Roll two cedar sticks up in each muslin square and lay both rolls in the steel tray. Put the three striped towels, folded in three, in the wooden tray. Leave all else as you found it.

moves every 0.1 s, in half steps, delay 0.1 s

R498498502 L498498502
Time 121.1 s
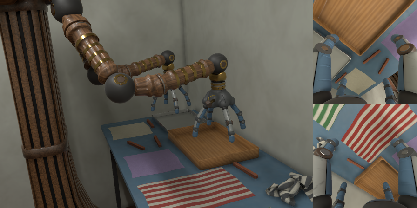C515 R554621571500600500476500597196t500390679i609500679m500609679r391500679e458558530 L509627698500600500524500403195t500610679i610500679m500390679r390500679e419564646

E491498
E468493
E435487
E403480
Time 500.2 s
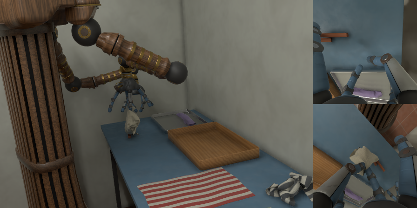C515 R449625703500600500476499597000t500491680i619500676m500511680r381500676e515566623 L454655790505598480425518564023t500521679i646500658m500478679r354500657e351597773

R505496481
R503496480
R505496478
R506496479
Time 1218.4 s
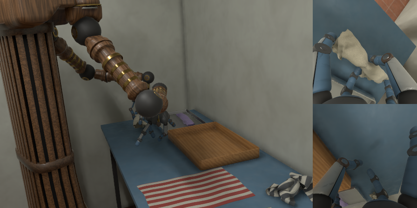C515 R485660666487597520430476567025t500478679i646500657m500522679r354500658e482581549 L454662767467594492408466481032t500524679i616500677m500473679r384500677e375580784

L497498500500498500500
hold
hold
hold
hold
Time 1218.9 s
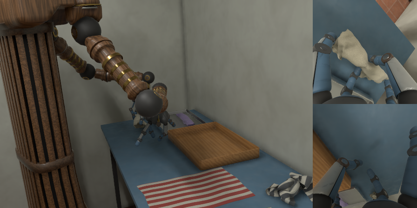C515 R485660666487597520430476567025t500478679i646500657m500522679r354500658e482581549 L454662767467594492408466481032t500524679i616500677m500473679r384500677e375580784

hold
hold
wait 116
L502502501
L509504502
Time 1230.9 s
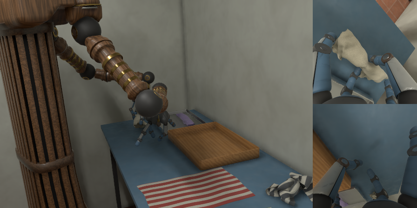C515 R485660666487597520430476567025t500478679i646500657m500522679r354500658e482581549 L454662767467594492408466481032t500524679i616500677m500473679r384500677e375580784

L513504503
L517506504
L518508507
L519508505
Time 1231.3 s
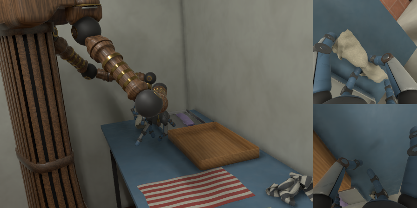C515 R485660666487597520430476567025t500478679i646500657m500522679r354500658e482581549 L458664768466594491408465481032t500524679i616500677m500473679r384500677e380579783

L519506505
L519506505
L518506507
L519506505
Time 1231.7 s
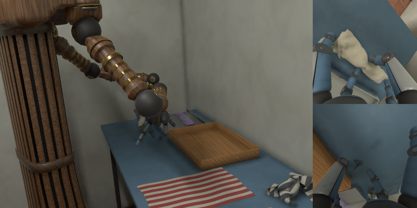C515 R485660666487597520430476567025t500478679i646500657m500522679r354500658e482581549 L463666769466594491408465481032t500524679i616500677m500473679r384500677e385578781

L519504505
L519504505
L519504505
L522504505e531486494
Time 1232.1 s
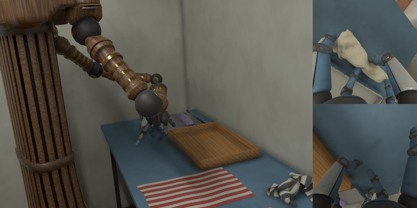C515 R485660666487597520430476567025t500478679i646500657m500522679r354500658e482581549 L468668770466594491408465481031t500524679i616500677m500473679r384500677e390577779

L521500506
L521496506
L519496505
L519496505
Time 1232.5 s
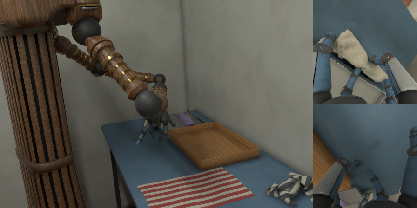C515 R485660666487597520430476567025t500478679i646500657m500522679r354500658e482581549 L473668772466594492408465481031t500524679i616500677m500473679r384500677e396574778

L521496506
L521494506
L519496505
L519498505
